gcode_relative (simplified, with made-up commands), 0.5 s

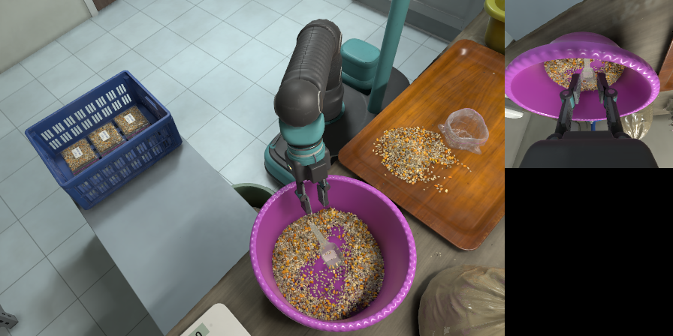R 596 378 895, 13 30 -95, -93 37 -1, 27. Camera 904 594 1613, -33 -43 -84, -69 72 -10

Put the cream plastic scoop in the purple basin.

G91 G1 X-39.0 Y-28.6 Z73.8 A3.2 B-1.1 C-1.2 S66.5
